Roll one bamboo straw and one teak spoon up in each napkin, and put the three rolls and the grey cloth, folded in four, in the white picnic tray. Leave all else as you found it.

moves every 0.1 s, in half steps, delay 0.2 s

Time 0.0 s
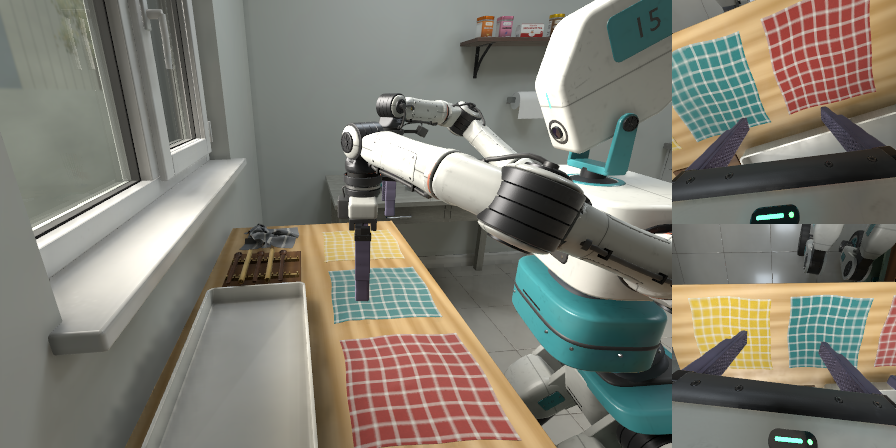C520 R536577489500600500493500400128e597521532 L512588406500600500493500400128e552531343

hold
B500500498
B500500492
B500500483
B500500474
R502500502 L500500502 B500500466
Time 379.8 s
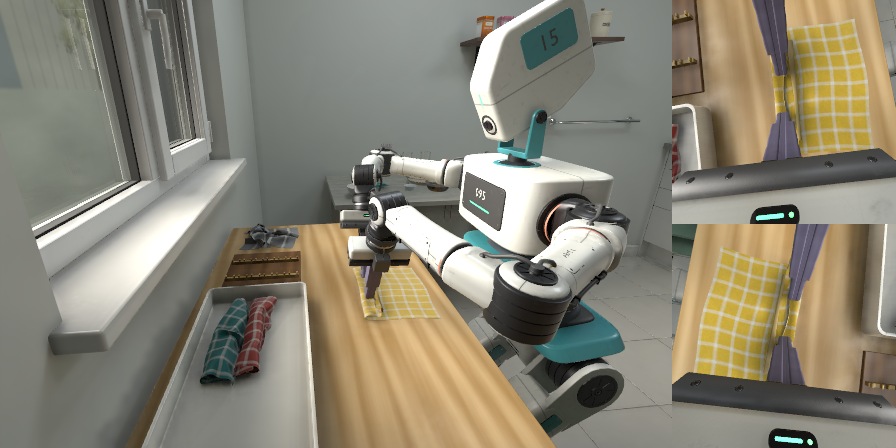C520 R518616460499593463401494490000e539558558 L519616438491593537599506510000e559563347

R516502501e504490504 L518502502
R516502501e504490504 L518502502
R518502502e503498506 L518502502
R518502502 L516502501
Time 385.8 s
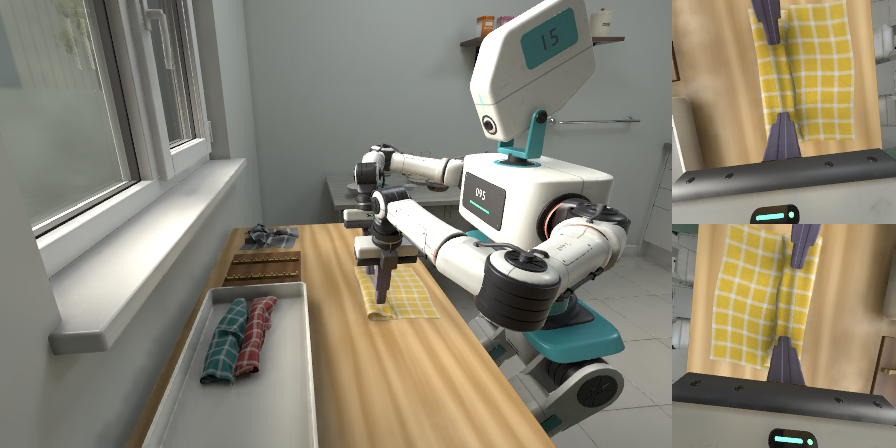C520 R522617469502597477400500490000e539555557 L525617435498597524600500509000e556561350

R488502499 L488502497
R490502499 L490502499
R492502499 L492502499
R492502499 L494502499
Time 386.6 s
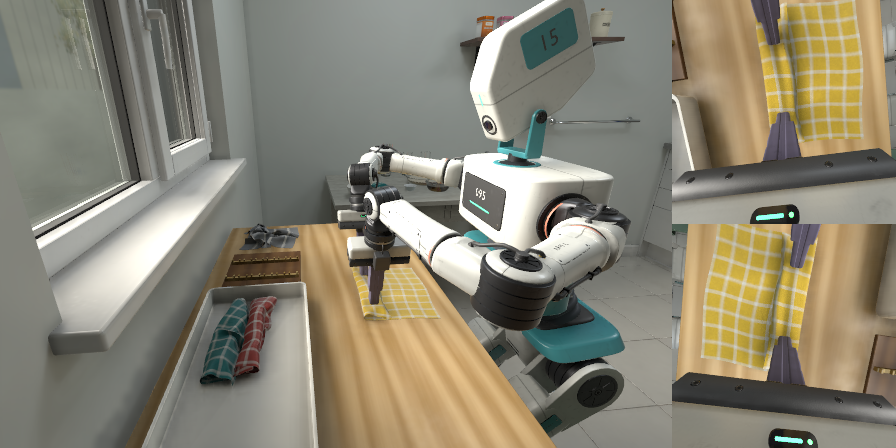C520 R518618468502597477400500490000e538555556 L521617434498597524600500510000e556561351

R500490500 L500492500
R500480500 L500482500
R500478500 L500478500
R502482500500500500510 L502482500500500500510
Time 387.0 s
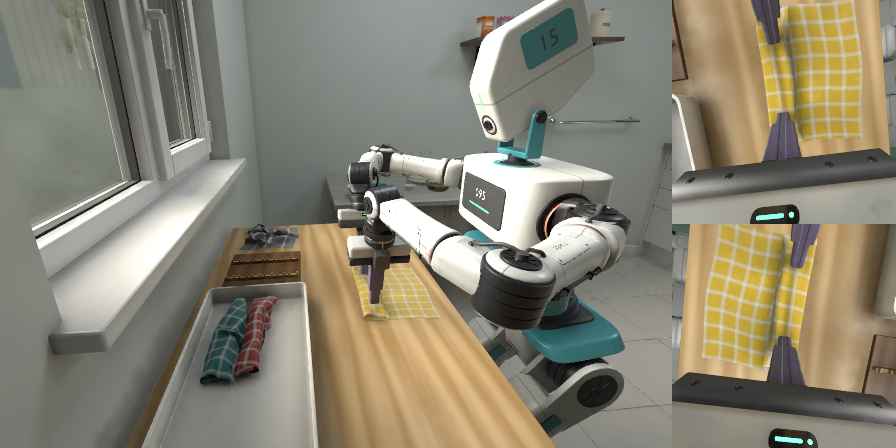C520 R518616468502597477401500490000e538555556 L521616434498597524600500510000e556561351

R512488503500500500507 L512490497498500500507
R525494508504500500516 L527494494496500500516
R545498514506500501500 L545496490494500499500
R560498520508500501518e509484513 L560498485492500499524e515484487
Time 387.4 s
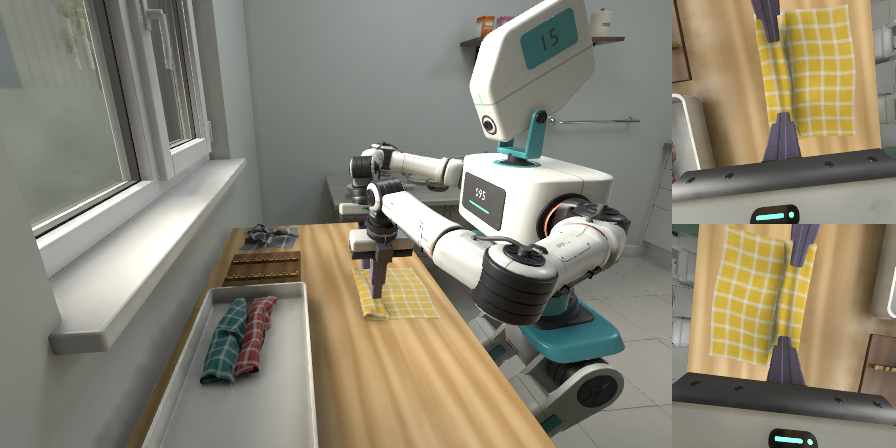C520 R520613469502597477400500490000e538553556 L523613434498597523600500510000e556559351

R568498524510500501500e511478511 L570498484490500499500
R570500525510500499505 L572500485490500499517
R562500520510500499500 L564500486490500499500
R551500517508500501500 L551500491492500497500
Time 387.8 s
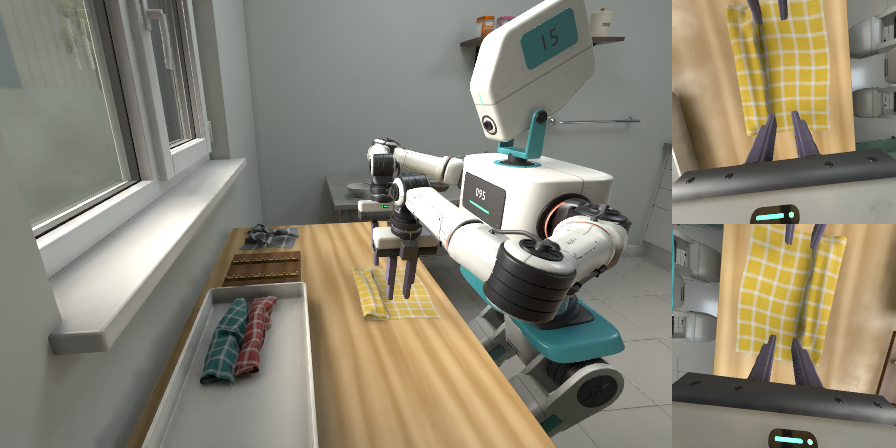C520 R533613473501599483400499490032e540550559 L537613431498599517600501510033e559556348

R541506514506500501500 L541506494494500497500
R531512511504500498500 L531512495496500498500
R525518508504500498500 L524518496496500498500
R524522506504500498500 L520522498496500500500
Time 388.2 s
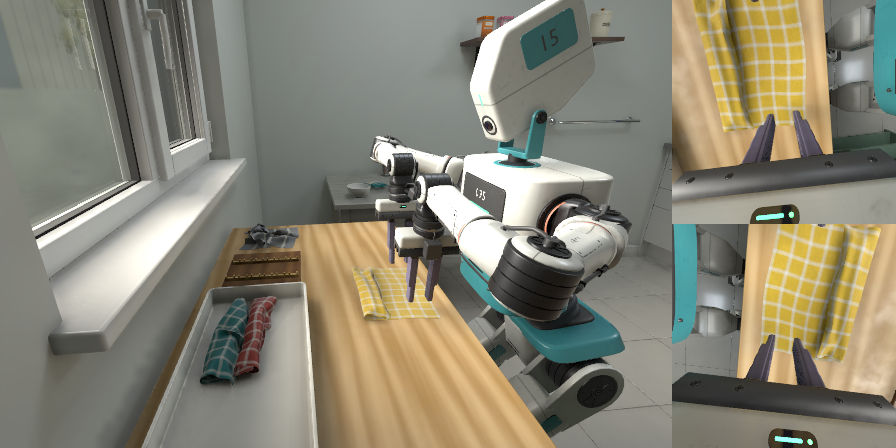C520 R544613477500599489400499490032e541548560 L547613429498599511600501510032e560555347

R518520504 L518522500
R514516503502500500500 L512516499498500500500
R508510503 L506508499
hold
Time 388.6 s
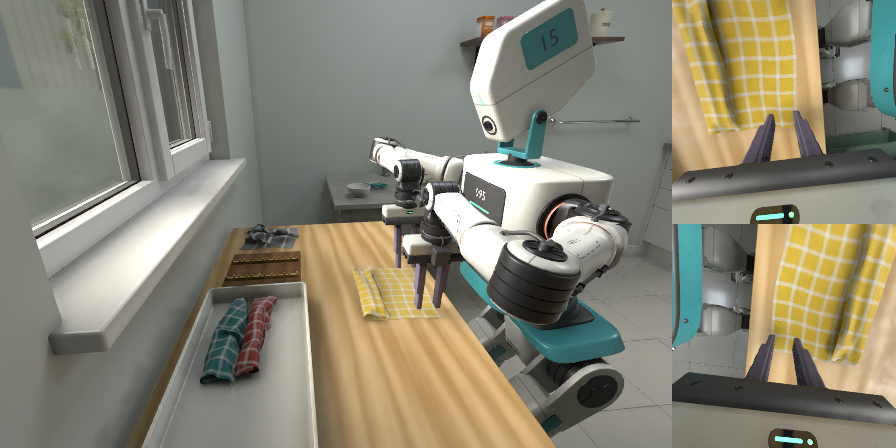C520 R549618478501600491400500491032e541549559 L552618428498600509600501510032e559556347

hold
hold
R500504500 L500504500
R500508500 L500508500
R500510500 L500512500
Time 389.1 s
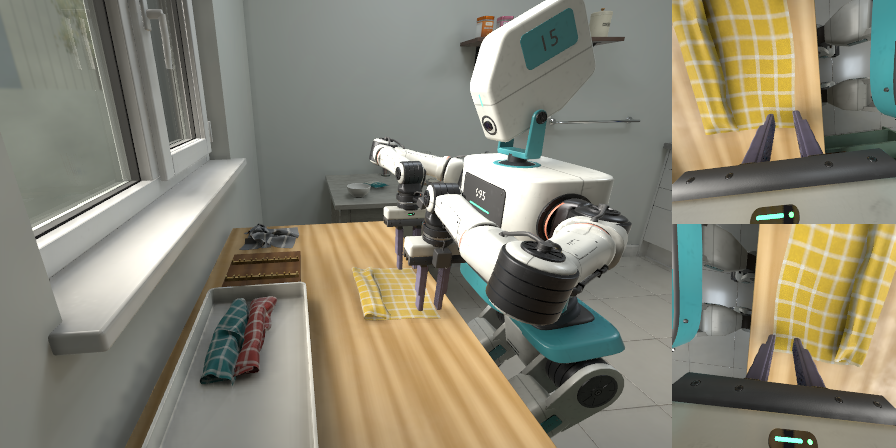C520 R549619478501600492400500490032e541549559 L552618428498600509600501510032e559556347

R500510500 L500512500
R500510500 L502510500
R500508500 L502508500
L500504500
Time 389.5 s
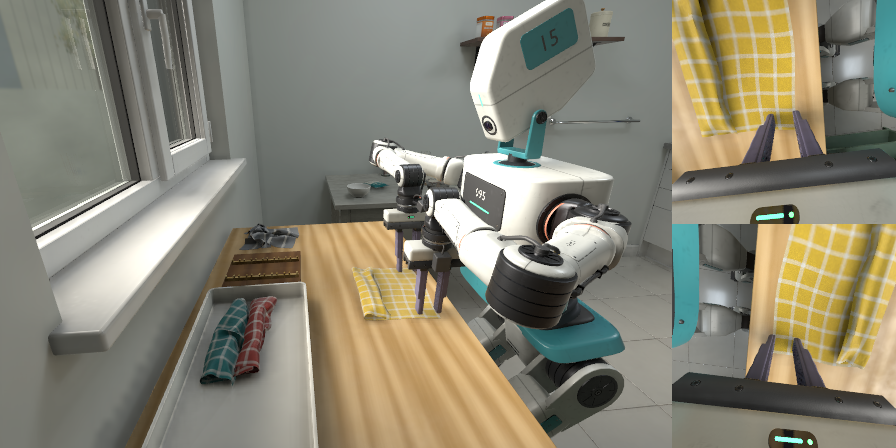C520 R549621478501600492400500490032e540550559 L552621428499600509600501510032e559558347

hold
hold
R500502500
R500504500 L500504500
hold
L500506500
hold
R500506500
R500506500500500500497 L500506500500500500497
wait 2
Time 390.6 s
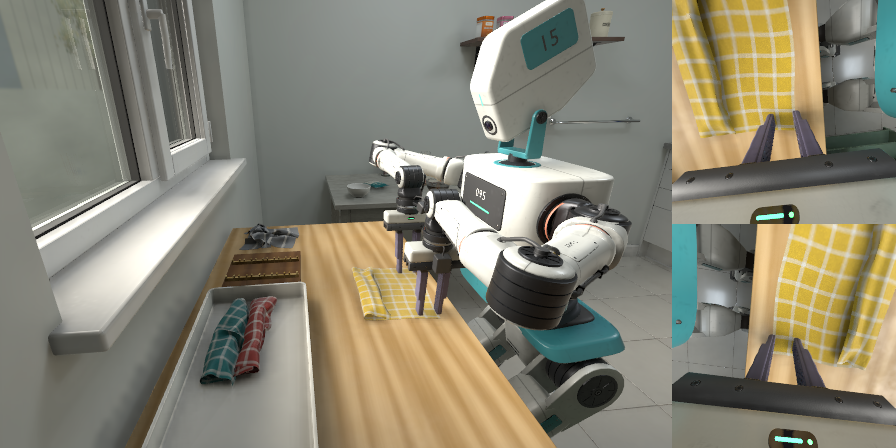C520 R549621478501600492400500490032e540551559 L552621428498600509600501510032e559558347

R500504500
L498506500500500500497
hold
hold
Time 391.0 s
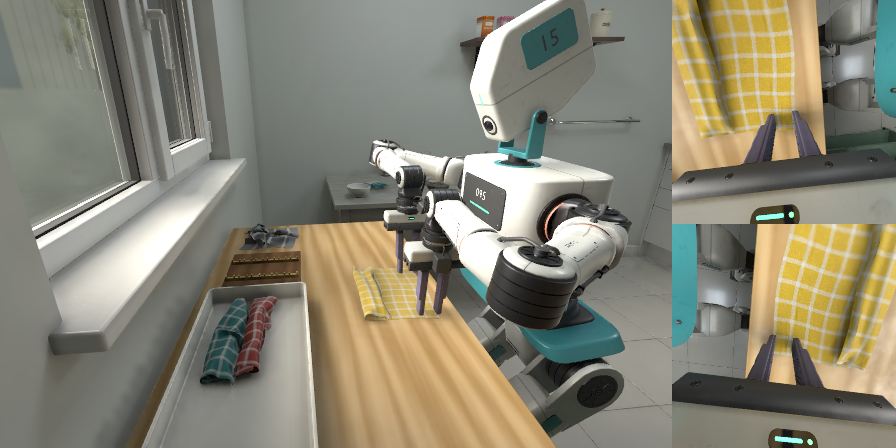C520 R549621478500600492400500490029e540551559 L552622428499600509600501510030e559558347

hold
R500506500
hold
hold
R500504500
hold
hold
R500506500
hold
hold
hold
R500504500
hold
L500508500
R500506500
L500506500
hold
hold
hold
R500504500
hold
L500508500
R500506500
L500506500
hold
hold
hold
R500504500 L500508500
hold
hold
R500506500 L500506500
hold
hold
hold
L500508500
R500504500
hold
R500506500 L500506500
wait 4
R500504500 L500508500
R500504500500500500497 L498508500500502500497
R498506500
L496506500
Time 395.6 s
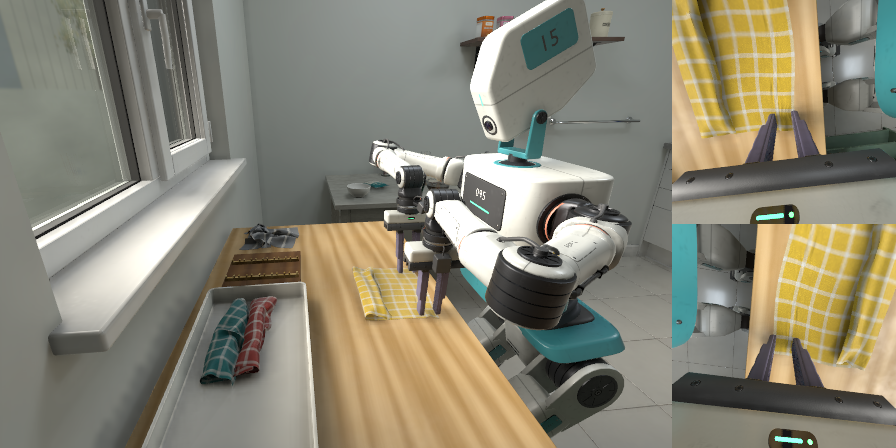C520 R549621478500600492400500490029e540551559 L552622428499600508600501510027e559558348

R496506500500500498497 L496506500502500500497
L496506500
R496504500500500500497 L496508500500500500497
R496504500 L494508499
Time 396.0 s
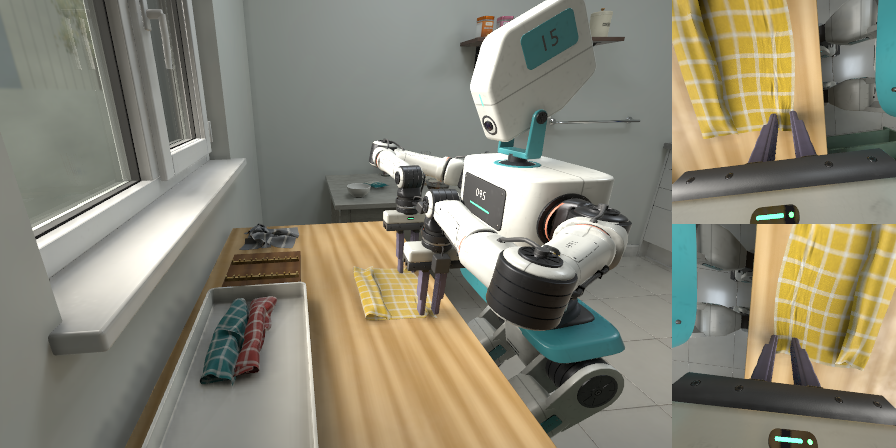C520 R549621478501600492400500490023e540551558 L552621428499600509600500509022e559558347

R496506500500500500497 L496508500500500500497
R496506500 L496506500
R496506500500500500497 L496506500500500500497
R496506500 L496508500
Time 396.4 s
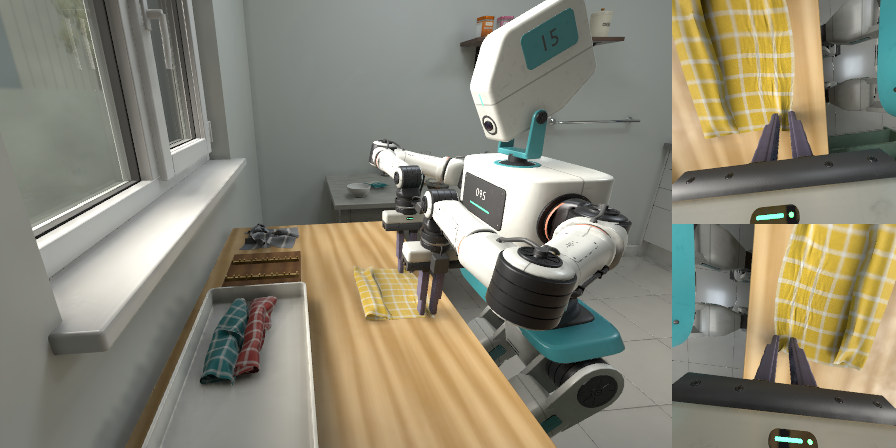C520 R548621478501600492400500491018e540551558 L551621428499600509600501509017e559558347

R496506500500500500497 L496508500500500500497
L494506499
R496506500500500500497 L496506500500500500497
L496508500
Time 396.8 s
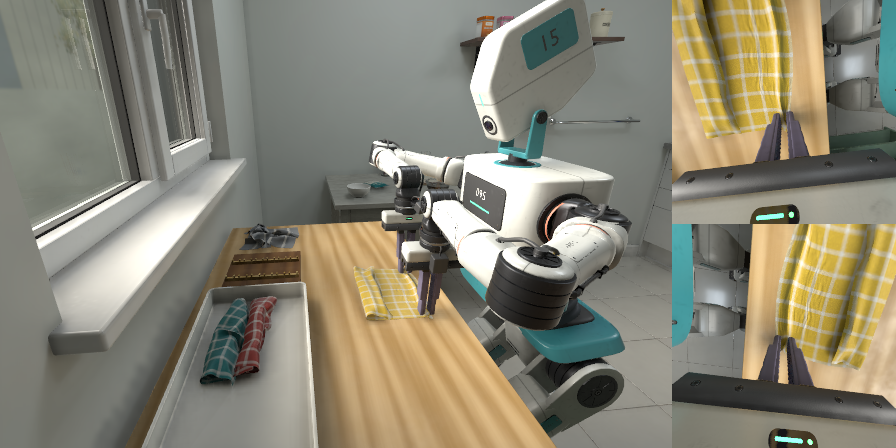C520 R548621478501600492400500491012e540551558 L551622428499600509600501510011e559558348

R496506500500498500497 L496508500500500500497
R494506499
R494506501500500500497 L496506498
hold
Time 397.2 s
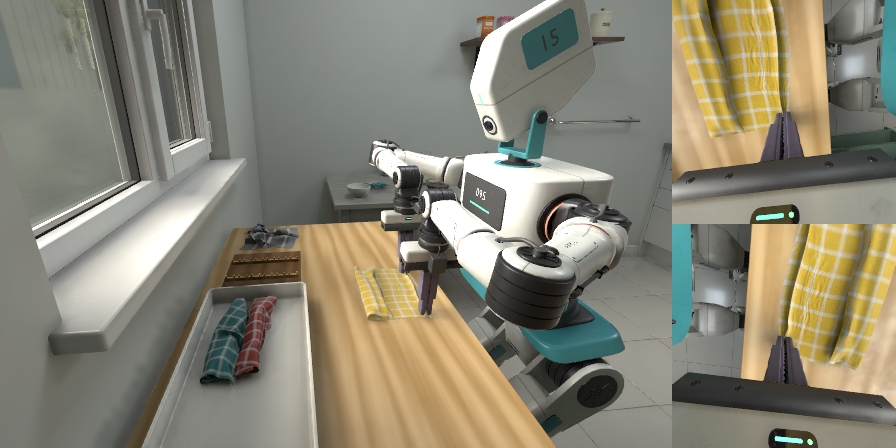C520 R547621478501600492401500490002e540551558 L550621428498600508600501510002e559558348

L496508500
R498506500500500500506 L498508500
hold
hold
hold
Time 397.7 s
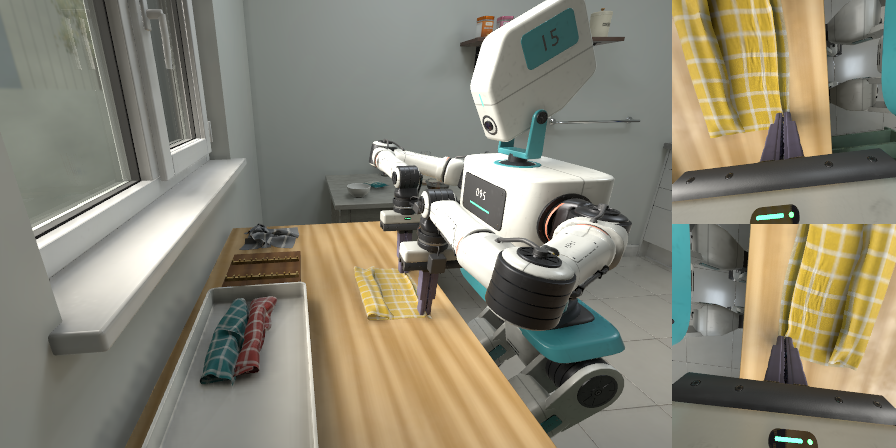C520 R547621478501600492400500490002e540551558 L550621428498600509600501510002e559559348

hold
hold
R496498502500500498500 L498500500500500498500
R494490501 L496492500
R494482501500500498500 L494484499500500498500
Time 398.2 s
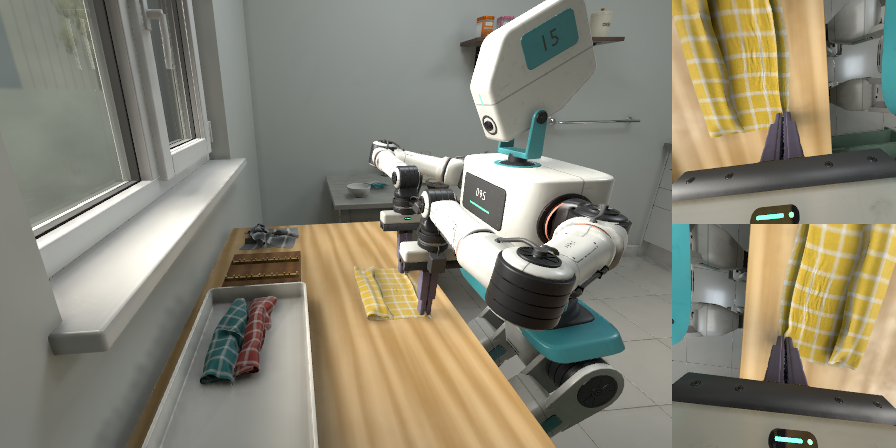C520 R547621478501600492400500490002e540551558 L550621428499600508600501510002e559559348

R494478501500500498500 L496476500500500496500
R490476499500500496500 L494474501
R488474499500500496500 L492474501500500496500
R486472499500500496500 L488472499500500496500
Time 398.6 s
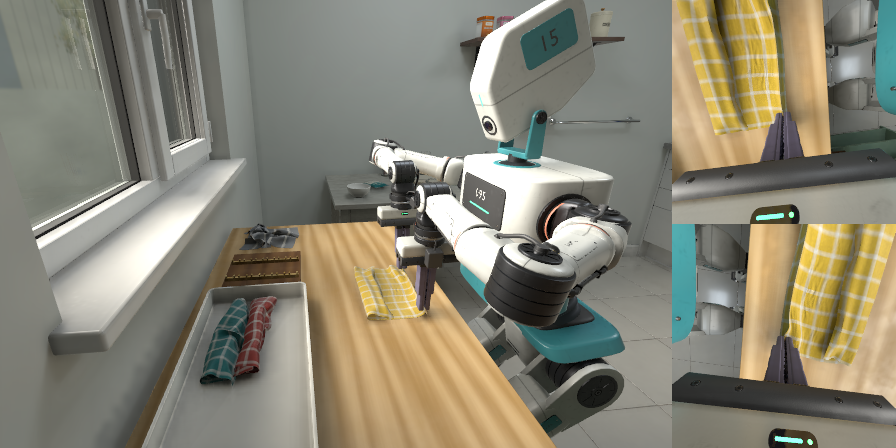C520 R546618478502600492400502490002e540550559 L549618428501600509600498510002e559557348

R484470499500500496500 L484470499500500496500
R478466498501500494500 L480468498501500494500
R474466498501500494500 L476466498501500494500
R472470497503500494500 L472470497501500494500
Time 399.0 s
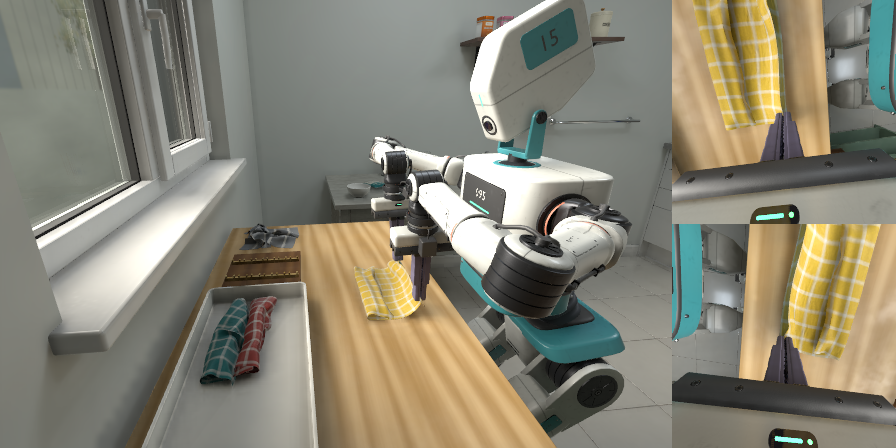C520 R542611478506599492401505490002e541548558 L546611428504599509599495510002e558555349

R470474497503500494500 L470474497501500494500
R470478497501500494500 L468478495501500494500
R468482497501500494500 L466480497501500494500
R466484497501500492500 L466484497501500492500
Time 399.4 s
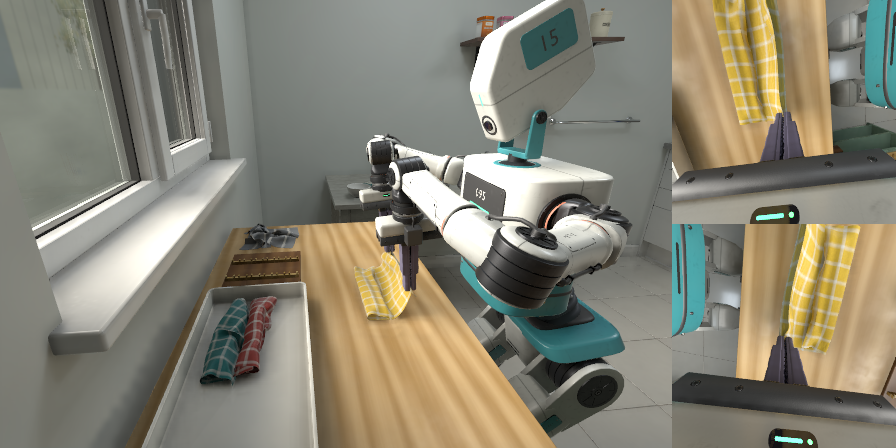C520 R536605477511599493401510490002e540546556 L540605427509599510599490510002e557553351

R464488497501500492500 L464488497501500492500
R464492497501500494500e494494483 L464492495501500492500
R464494497501500494500 L464494497501500494500
R464498497501500492500 L464500497501500494500
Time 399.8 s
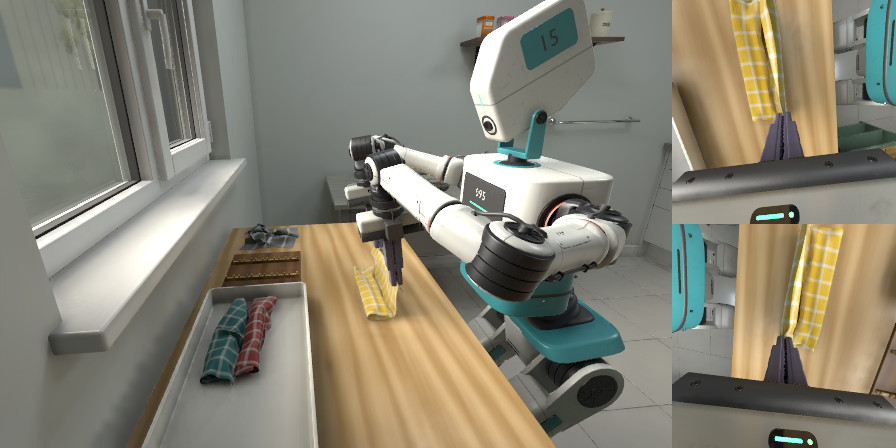C520 R528601477517598493402517490002e538546553 L532601426515598511598484510002e555552354

R462506497501500492500 L464506497501500492500
R462512497501500492500 L462510497499500490500
R464514497501500492500 L464512497501500492500e486496523
R466516497501500492500 L468516497501500492500e490490519
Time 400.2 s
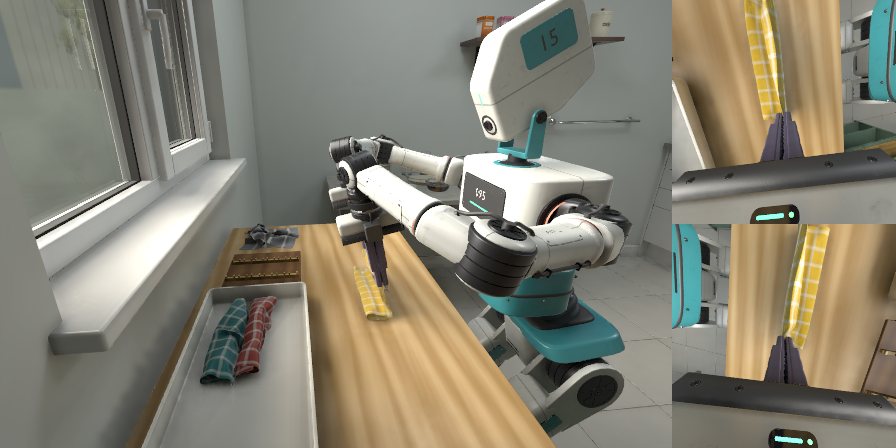C520 R520601476524597494403523490002e536546548 L524601426522597511597477510002e552553358

R470516497503500492500 L470516497501500492500e488490523
R472518497503500492500 L470518497501500492500e490500519
R474522498501500492500 L474522498501500494500
R476524498501500492500 L476526498501500492500
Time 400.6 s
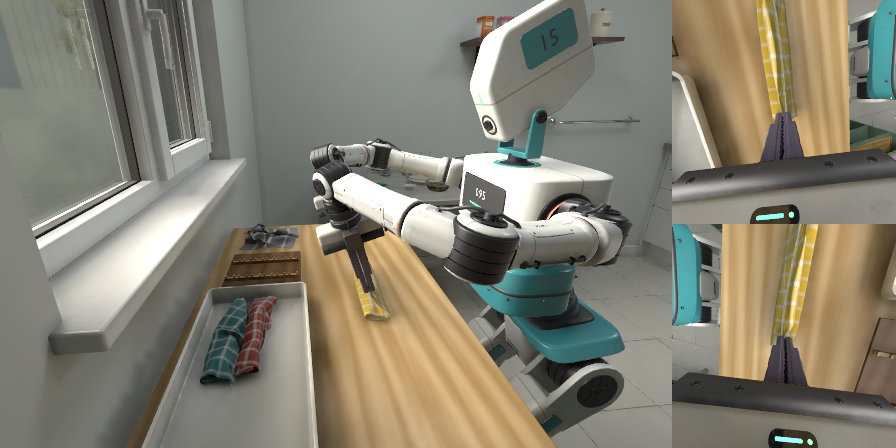C520 R513604475531595495405530491002e533549542 L516604425529595512595470509002e549552363

R478526498501500494500 L478526498501500492500
R484524499501500494500 L484522499501500494500
R488516499500500496500 L488516499500500496500
R494508499 L494510499
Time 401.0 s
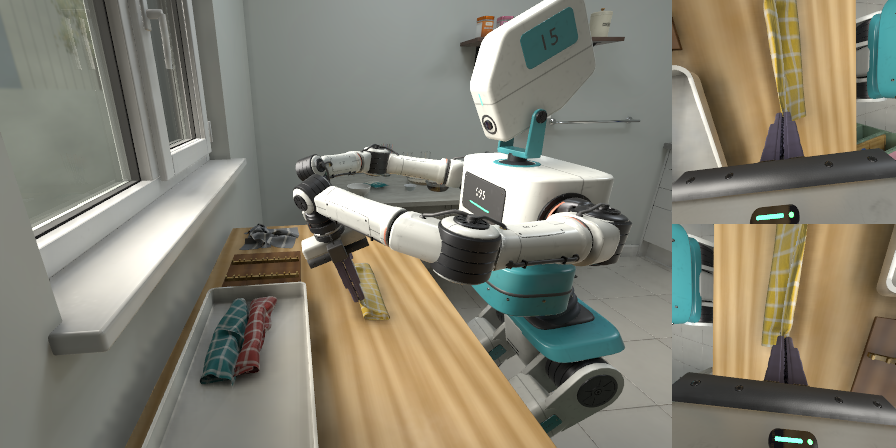C520 R507610475536593495407536491002e531552536 L511610424535593512593464509002e546555368

hold
R500500500 L500500500
hold
hold
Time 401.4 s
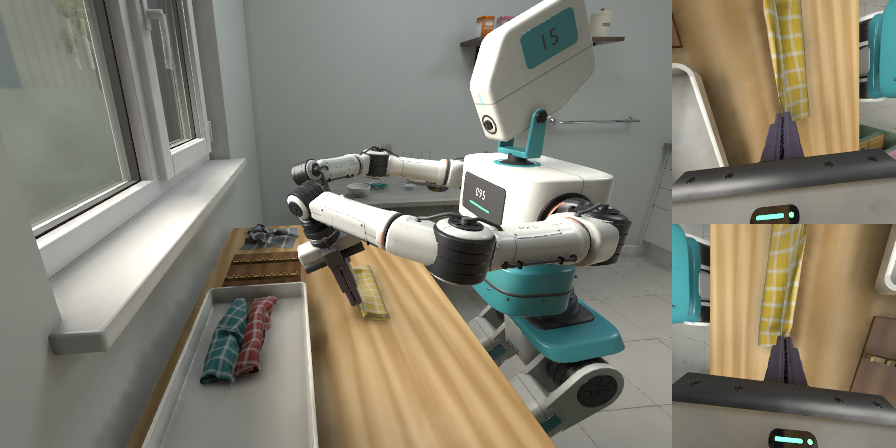C520 R506611474538593495408537491002e531554534 L510612424536592512592463509002e545556370

hold
R496500500500500498500 L496500500
R490500499 L490500499
R486500499 L488500499500500498500
R486500499 L488500499
R486500499500500498500 L488500497
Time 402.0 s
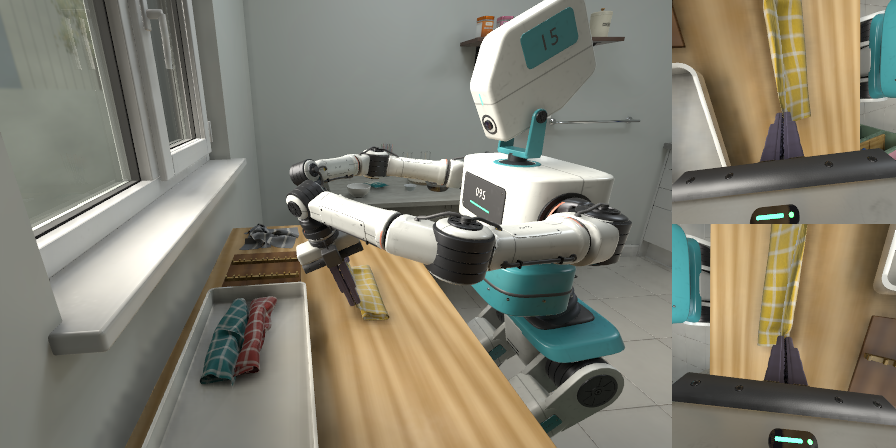C520 R505611474538592495408538491002e530554533 L509612424536593513592463509002e544556370

R486500499 L486500499500500498500
R488500499 L488500499
R490500499 L492500499
R494500499 L496500500
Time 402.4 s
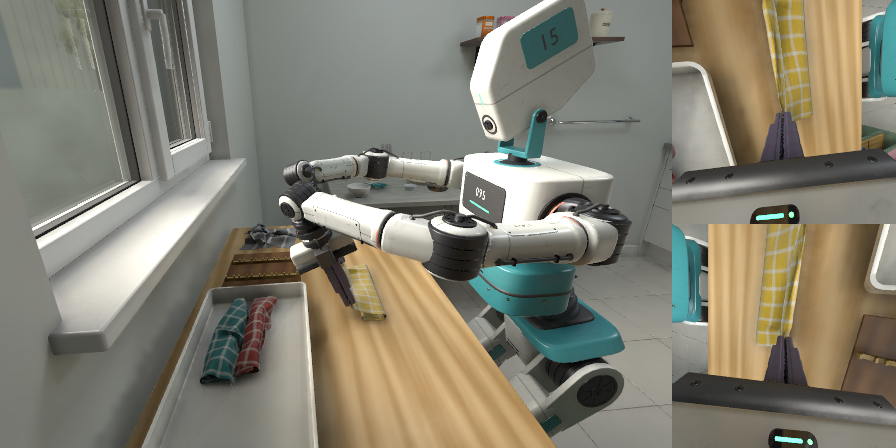C520 R502611474540592495408539491002e530554529 L506611424537592513592462509002e543556374

L498500500
hold
hold
R498506500 L498504500
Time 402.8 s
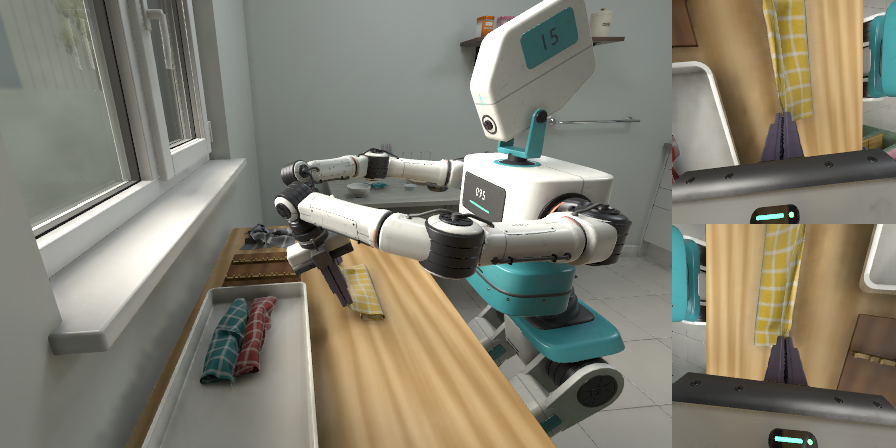C520 R501611474539592495408539491002e530554528 L505612424537592513592461509002e543556375

R498510500 L498510500
R496516500 L496516500
R496518500500500502500 L496516500500500502500
R496518500 L496516500
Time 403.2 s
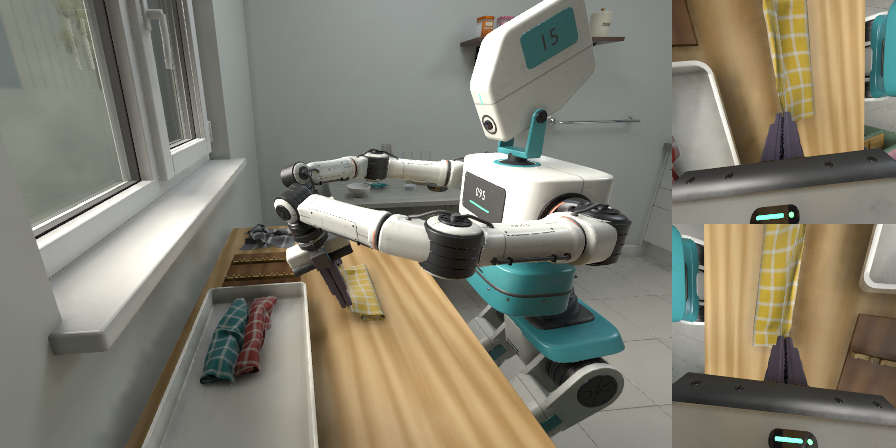C520 R501612474539592495408539491002e530555528 L505613424537592513592461509002e543557375

R496516500 L496516500
R496514500 L496514500
R498510500500500502500 L498510500500500502500
hold
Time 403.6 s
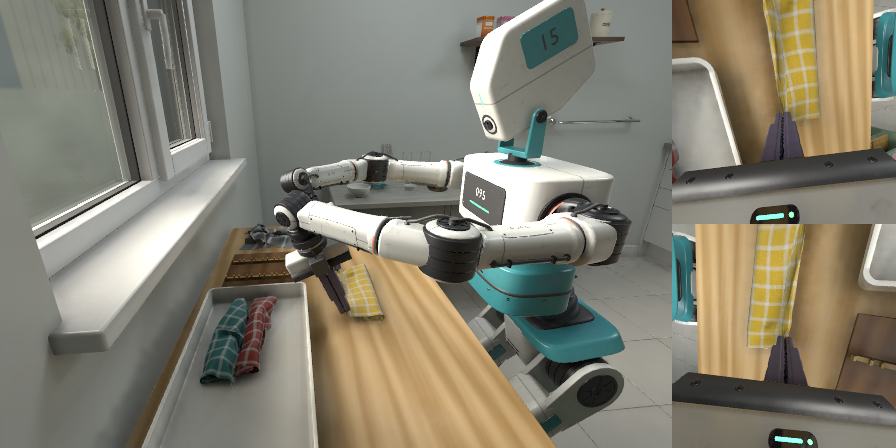C520 R499617474539592495408538491002e529557527 L504617424537592513592462509002e543558375

hold
hold
R500500500500500500518 L500500500500500500518
L500498500
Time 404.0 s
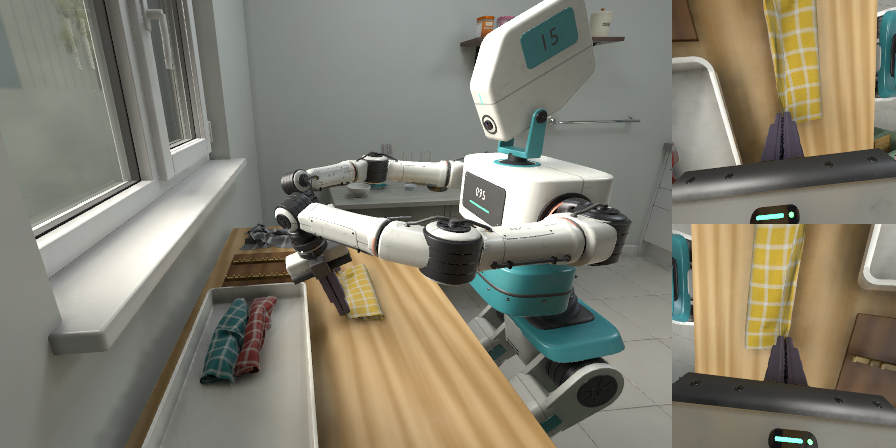C520 R499617474538592495408537491002e529557528 L504617424536593513593463509002e543559375

R500498500
hold
hold
hold
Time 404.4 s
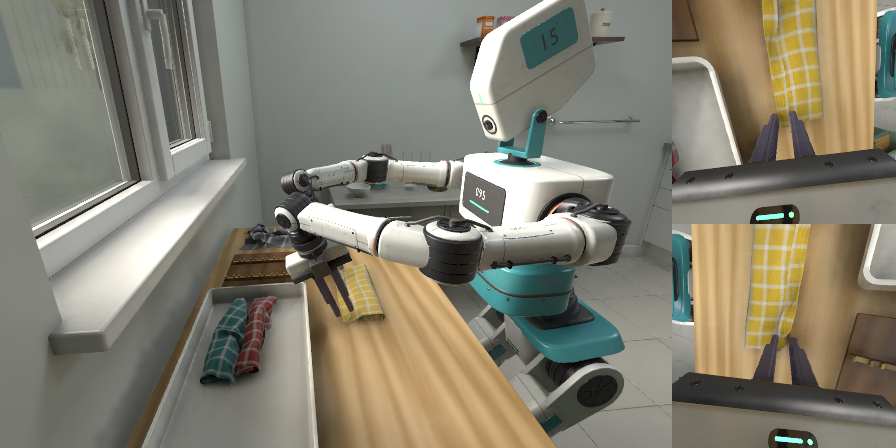C520 R499617474538593495408537491020e529557528 L504617424536593513593463509020e543559375

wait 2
R500496500500500502505 L500494500500500502505
R498490500498502502512 L500488500502500504512
R498484500496502504500 L498484500504498504500
R500482500495502506508 L498484500504498504520
R500482500493502507500 L500484500503498506500
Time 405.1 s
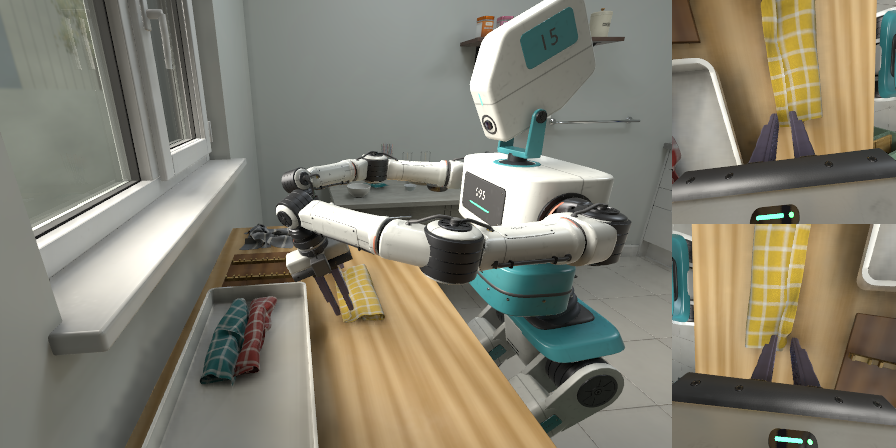C520 R499616474537593494407536491032e529556529 L504616424534593513593465509020e543558374

R500484500493502507511 L502484502505498509511
R504484498491502507500 L504484504507498511500
R511484493489502509511 L509484509509498513511
R517484490485504511500 L515484515513496513500
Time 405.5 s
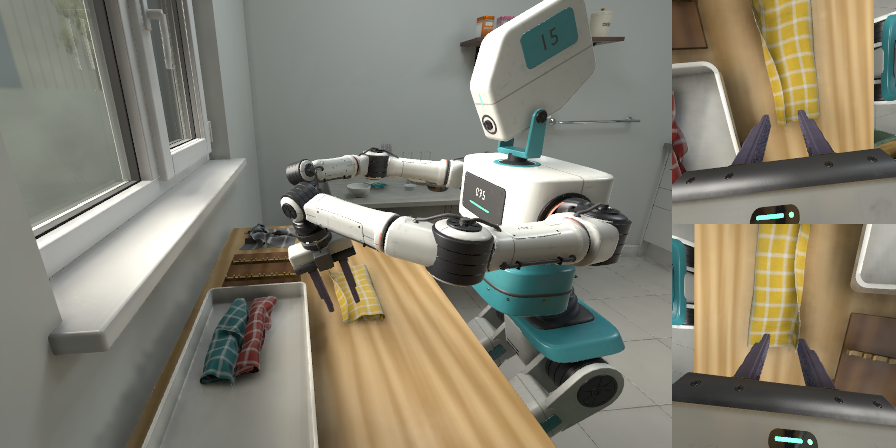C520 R499612474532594490405531491051e530555534 L503612424529594517595469509051e545556370

R523486486483504512506 L520486520515496515506
R528490484485504513500 L522490522513496515500
R528492482485502513500 L524492522511498513500
R526498484487502511500 L522498522511498513500
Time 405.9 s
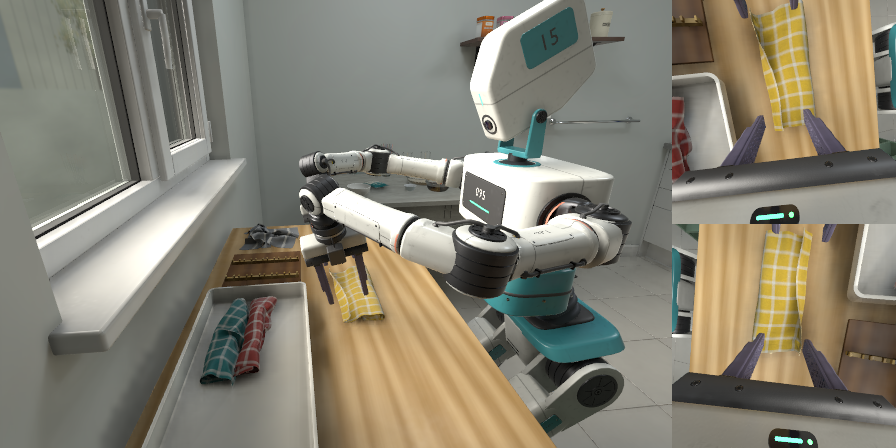C520 R503609472523595479403522491068e533554544 L506609427518595525597479509068e549556360

R526502484491502509500 L522502524509500513500
R526504480491500511500 L522506524507500513500
R526506480491500511500 L522506524505500513500
R526508482493500509500 L522506524505500511500
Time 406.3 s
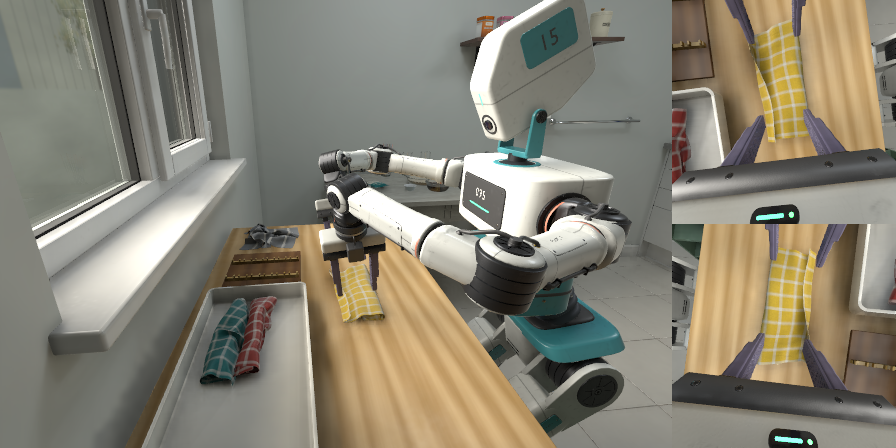C520 R508608468515594471401513491068e536555553 L511608432508594532599488510068e554557353

R524508482493500509500e507498513 L520508522505500509500e511498487
R520508484495500508500 L516508518505500509500
R515504489495500506500 L513504511503500506500
R507502495 L507502507
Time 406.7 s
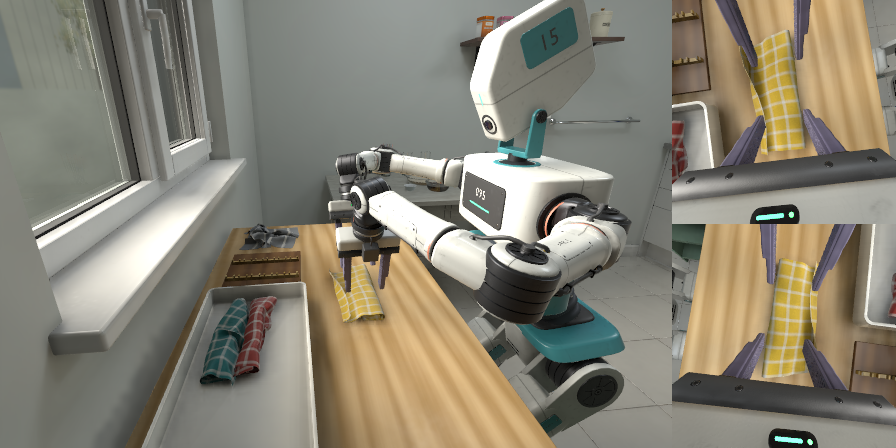C520 R514610464506593465400502490068e538556557 L516610437499593536600497509068e557558350

hold
hold
R502500500
R502502500 L500502500
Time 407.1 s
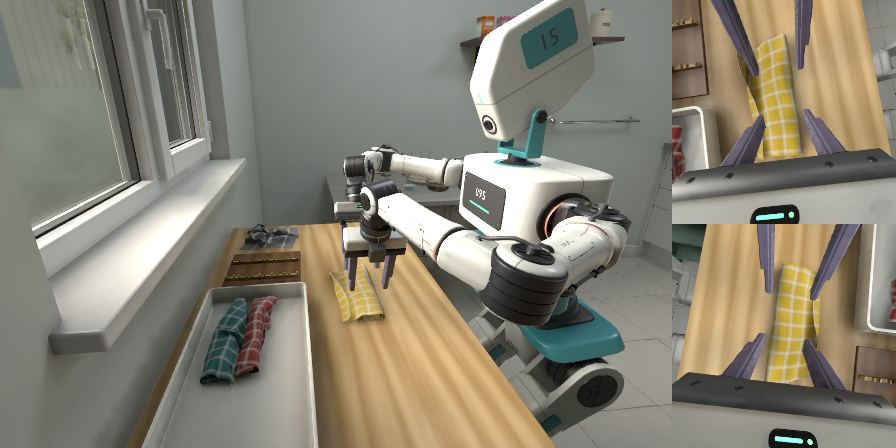C520 R516610462503593463400500491068e539556558 L518610439496593537600500509068e557558349

R500508500 L500508500
R500516500 L498516500
R500522500 L498522500
R500526500 L500526500
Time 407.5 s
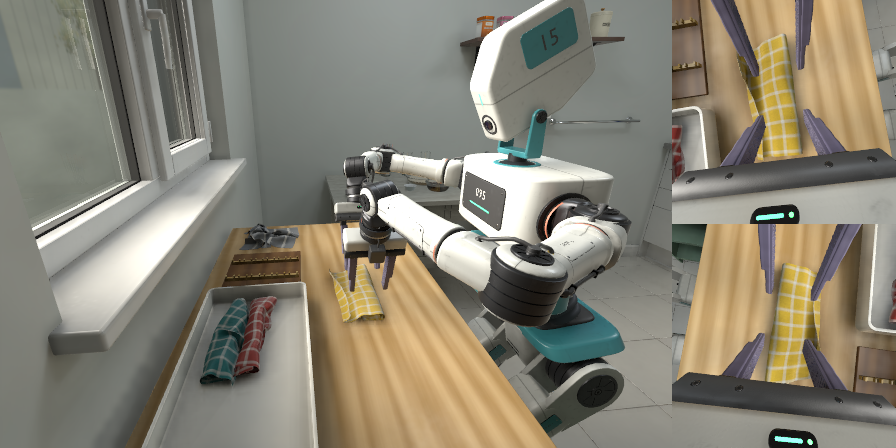C520 R516611462503593463400500490068e539556558 L518611439496593537600500509068e557558349

R500528500 L502528498
R500526500 L500526498
R500520500 L500520500
R500516500 L500516500
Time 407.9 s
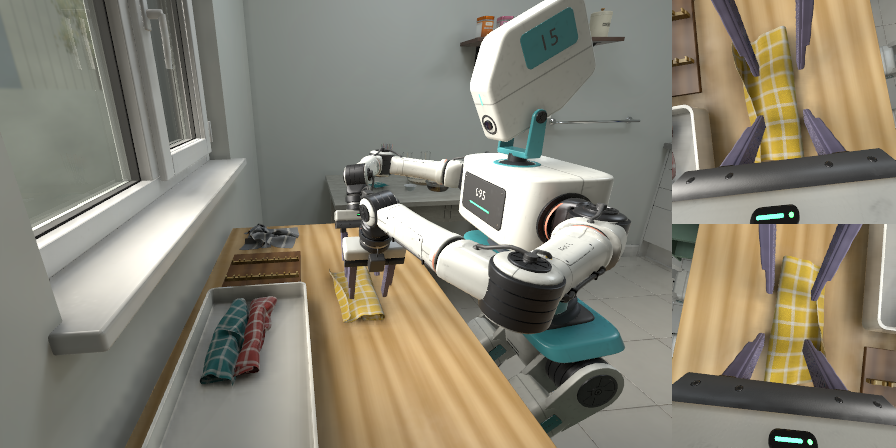C520 R516617462504593463400500490068e539559558 L518617439497593537600500509068e557561349

L500510500
hold
hold
R500500502500500500490 L500498500500500500490
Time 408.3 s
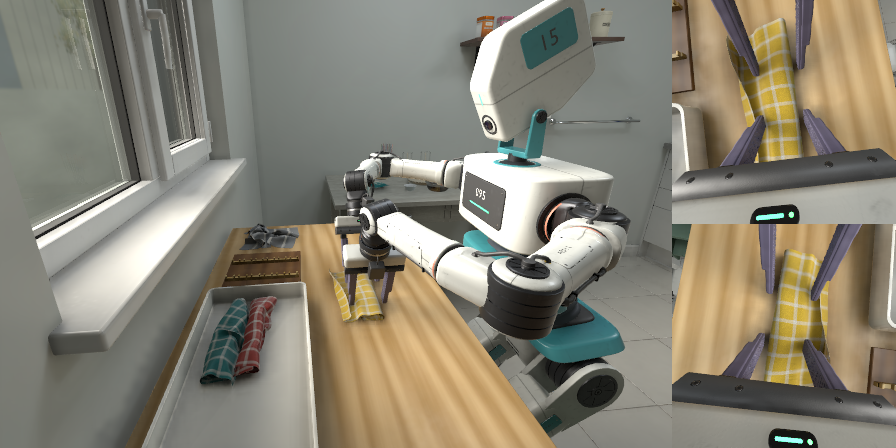C520 R516620462503593463400500490068e539560558 L518620439496593537600500509068e558563349

hold
R500500500
hold
hold
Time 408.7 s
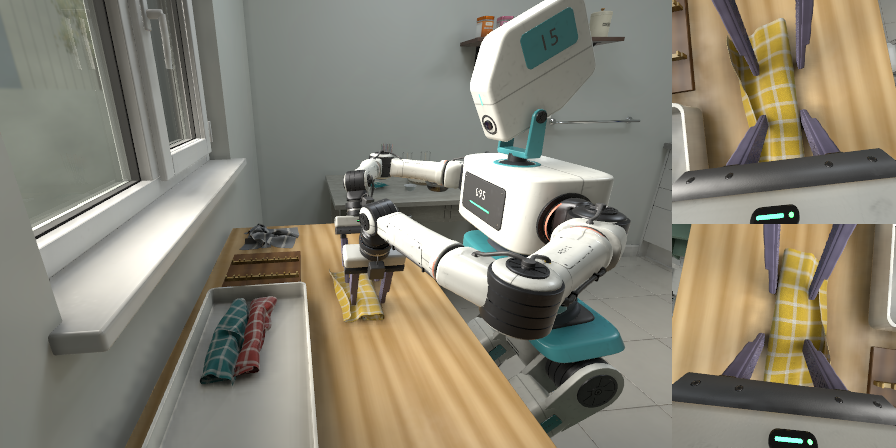C520 R516620462503593463400500490065e539560558 L518620439496593537600500509058e558563349

hold
R500500500500500500490 L500500500500500500490
hold
hold
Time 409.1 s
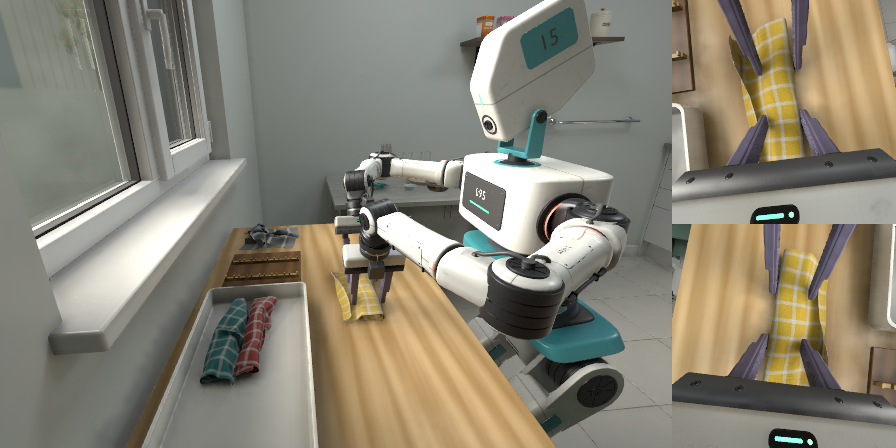C520 R516620462503593463400500490049e539560558 L518620439496593537600500509049e558563349

hold
R502500500500500500490 L502500500500500500490
hold
hold
hold
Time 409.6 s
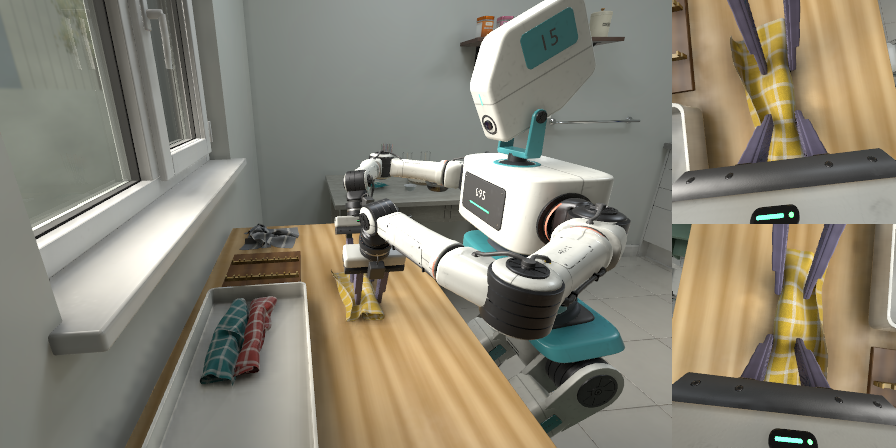C520 R517620462503593463400500490038e539560558 L518620439496593537600500509038e558563349

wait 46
R502500500500500500490 L502500500500500500490
hold
hold
hold
hold
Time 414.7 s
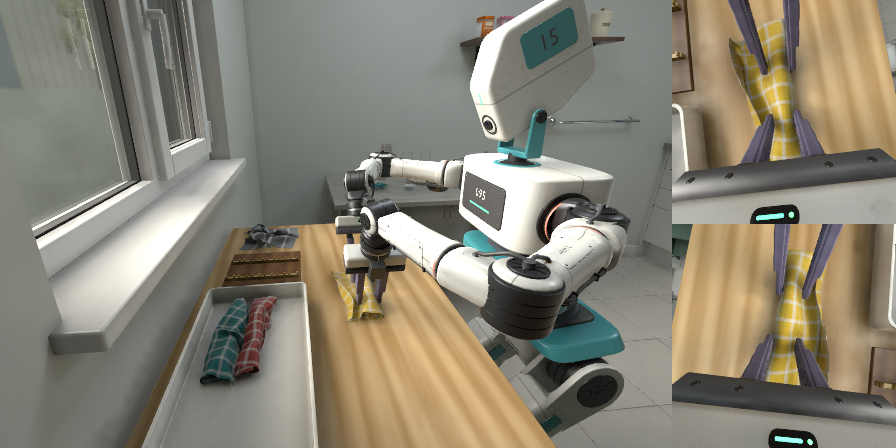C520 R517620462503593463400500490038e539560558 L518620439496593538600500509029e558563349

hold
hold
hold
R500500500500500500496 L500500500500500500496
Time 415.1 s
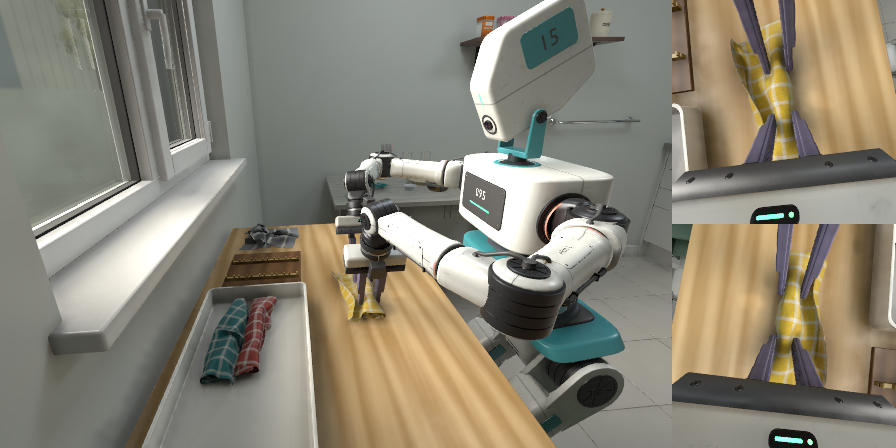C520 R517620462503593463400500490028e539560558 L518620439496593537600500509028e558563349

hold
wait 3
R500502500500500500496 L500500500500500500496
hold
R502502500502500500496 L500500500500500500496
